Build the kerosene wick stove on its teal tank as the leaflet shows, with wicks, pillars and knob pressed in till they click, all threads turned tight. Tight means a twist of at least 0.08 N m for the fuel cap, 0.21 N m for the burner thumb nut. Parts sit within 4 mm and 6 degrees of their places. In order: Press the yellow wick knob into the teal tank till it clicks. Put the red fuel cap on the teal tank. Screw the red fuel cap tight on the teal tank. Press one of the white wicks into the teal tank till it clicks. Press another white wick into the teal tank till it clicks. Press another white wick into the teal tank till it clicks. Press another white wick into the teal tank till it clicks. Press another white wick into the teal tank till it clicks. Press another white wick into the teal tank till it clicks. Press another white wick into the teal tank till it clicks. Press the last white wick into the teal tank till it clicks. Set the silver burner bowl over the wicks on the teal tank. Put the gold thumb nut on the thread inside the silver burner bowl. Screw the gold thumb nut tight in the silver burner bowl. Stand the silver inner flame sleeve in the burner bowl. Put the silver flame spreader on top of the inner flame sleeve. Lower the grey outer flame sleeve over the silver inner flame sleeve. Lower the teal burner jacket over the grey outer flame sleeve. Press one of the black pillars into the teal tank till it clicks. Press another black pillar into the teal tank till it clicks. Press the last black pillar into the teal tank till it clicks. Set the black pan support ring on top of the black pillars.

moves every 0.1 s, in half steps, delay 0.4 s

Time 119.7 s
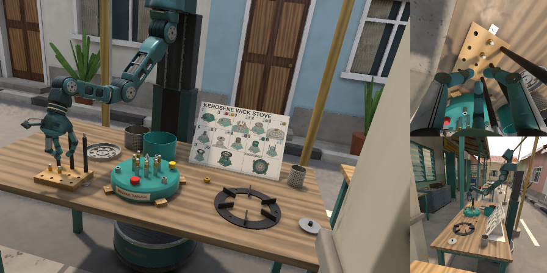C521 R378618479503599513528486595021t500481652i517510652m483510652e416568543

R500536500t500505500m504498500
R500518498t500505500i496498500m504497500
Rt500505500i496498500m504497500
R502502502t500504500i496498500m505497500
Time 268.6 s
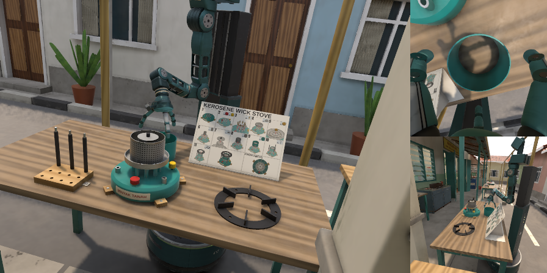C521 R458612553500600500455500589148t500406646i582547647m419547647e497574611

R501546502t500506504i495497503m505497503
R500534500m505497503
Rt500503502i496498503m504498503
R500506500t500502501i497498502m503498502
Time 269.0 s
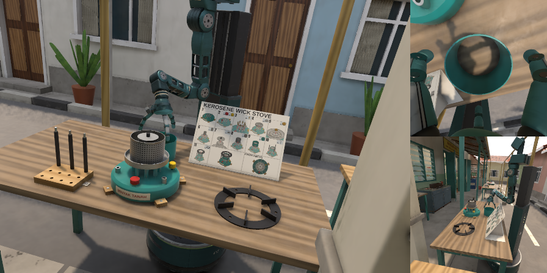C521 R457616554500600500455500589148t500406646i582547647m419547647e498574611

Rt500502501i497498502m504498502
Rt500503502i496498502m504498502
Rt500503501m503498501
Rt500501500i500500501m500500501
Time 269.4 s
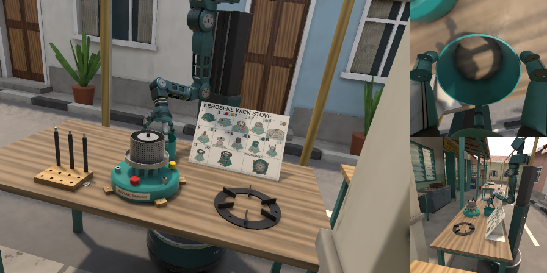C521 R458624554500600500455500589148t500412650i577544650m423544650e499574612

Rt500509503i488493504m511494504
Rt500519505i475486506m524486506
Rt500526506i466480506m534480506
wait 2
R500488500t500525505
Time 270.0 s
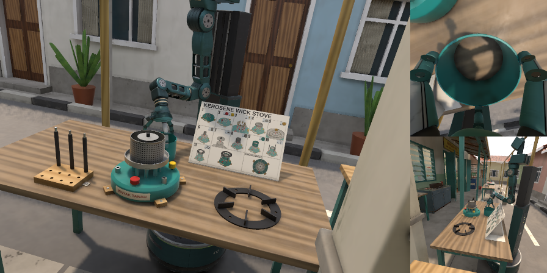C521 R457624554500600500455500589148t500415652i573542652m427542652e499574612

R499470498
R498442497501504502500
R495416493500506500500
R486398480500508500500
R475394466500510500500
R460400445500512500500
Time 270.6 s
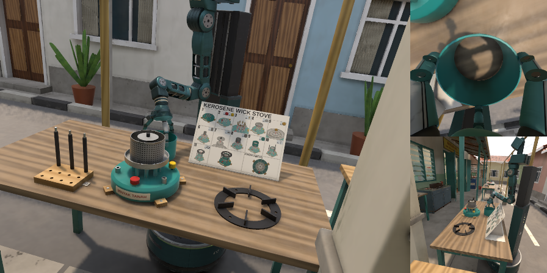C521 R457621554500600500455500589148t500416652i572542652m428541653e499574612

R451412432500512500500
R446422421500512500500
R444428417500514500500
R444430417500514500500
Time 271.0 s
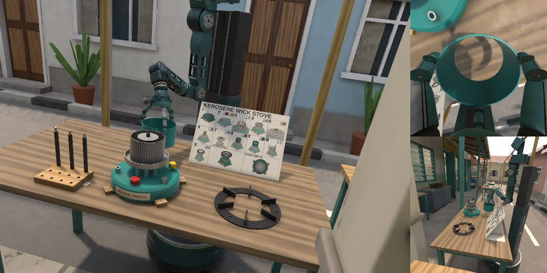C521 R455602550500600500460500592148t500416652i572542652m428541653e491575606

R445430419498514501500
R451432422498514501500
R458434425498512501500
R469434422500508500500
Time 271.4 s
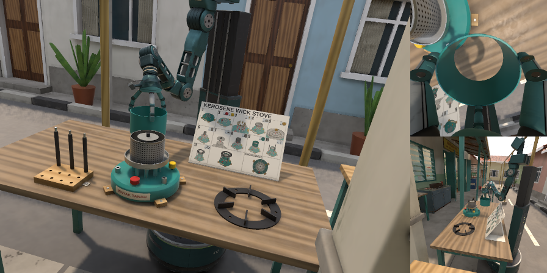C521 R444586535500600501469499595148t500416652i572542652m428541653e473572587

R479432420498504501500
R500428415
R524430415498498501500
R556436423500492500500
